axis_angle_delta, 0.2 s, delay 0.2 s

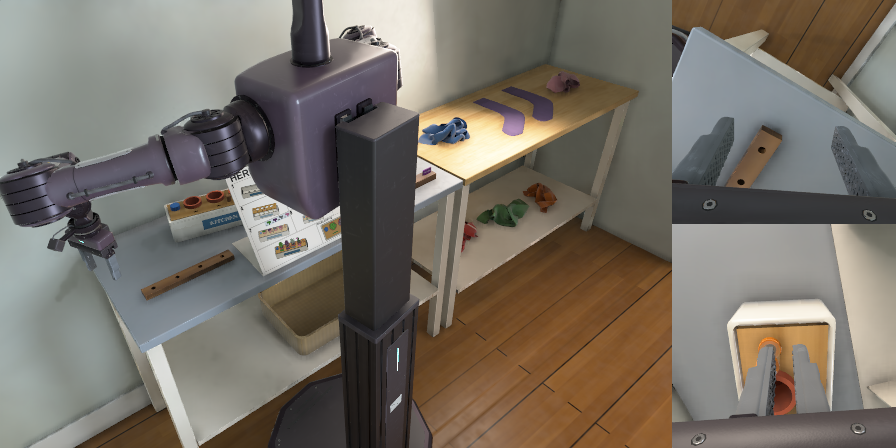R 510 -261 151, 0 0 -100, -93 36 0, 13. L 463 368 156, 0 0 -100, 96 28 0, 75. Base. Camera -641 667 985, 56 -58 -59, -73 -68 -4

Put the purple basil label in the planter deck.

right position: -2.4 -11.6 0.3; rotation: 0.02 -0.02 1.00 2.4
left position: 0.0 0.0 0.0; rotation: 0.78 -0.54 0.33 0.1
base: 0.0 0.0 0.0
